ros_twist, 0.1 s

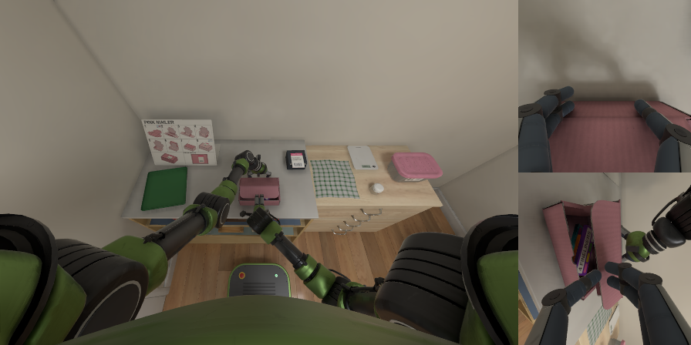R 452 -1 1031, 87 0 -50, 50 0 87, 5, tips 0 -13 145, 12 9 146, -12 10 146. L 654 0 927, 21 0 -98, -9 -100 -2, 86, tips 0 52 146, 12 -51 147, -12 -51 147. Base. Head 0 57. Camera 104 0 1824, 54 0 -84, 0 -100 0

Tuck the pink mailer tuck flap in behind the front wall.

right_twist: {linear: {x: 0.015, y: 0.000, z: 0.043}, angular: {x: -0.01, y: 0.36, z: 0.00}}
right_gripper: {position: 0.029}
right_thumb: {thumb_x: 0.000, thumb_y: 0.000, thumb_z: 0.000}
right_index: {index_x: 0.000, index_y: 0.000, index_z: 0.000}
right_middle: {middle_x: 0.000, middle_y: 0.000, middle_z: 0.000}
left_twist: {linear: {x: 0.000, y: 0.000, z: 0.000}, angular: {x: 0.00, y: 0.00, z: 0.00}}
left_gripper: {position: 0.087}
left_thumb: {thumb_x: 0.000, thumb_y: 0.000, thumb_z: 0.000}
left_index: {index_x: 0.000, index_y: -0.010, index_z: 0.000}
left_middle: {middle_x: 0.000, middle_y: 0.000, middle_z: 0.000}
cmd_vel: {linear: {x: 0.000, y: 0.000}, angular: {z: 0.00}}
head: {pan: 0.00, tilt: 0.00}
